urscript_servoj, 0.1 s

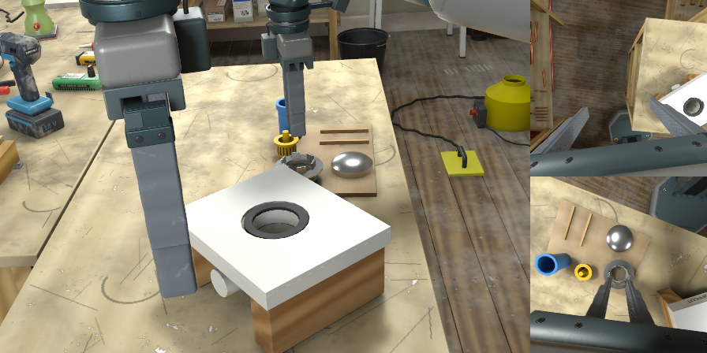R joints -42 108 28 108 -81 72 -151, 494 -526 116, 0 1 -100, 4 100 1, 30. L joints 112 11 -98 62 -70 96 -130, 710 52 330, 0 0 -100, 0 -100 0, 128. Torso joints 734. Base. Camera 695 496 613, -12 -86 -50, -98 18 -8
servoj([-0.7288, 1.8804, 0.4881, 1.8839, -1.4200, 1.2483, -2.6333]) # right
rq_move(195) # right
servoj([1.9486, 0.1962, -1.7170, 1.0821, -1.2130, 1.6827, -2.2611]) # left
rq_move(0) # left
set_torso([0.734])
set_base([0.000, 0.000, 0.0000])

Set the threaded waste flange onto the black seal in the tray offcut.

servoj([-0.7528, 1.8833, 0.4799, 1.8899, -1.4410, 1.2150, -2.6122]) # right
rq_move(118) # right
servoj([1.9484, 0.1953, -1.7171, 1.0804, -1.2131, 1.6830, -2.2622]) # left
set_base([0.000, 0.000, -0.0001])
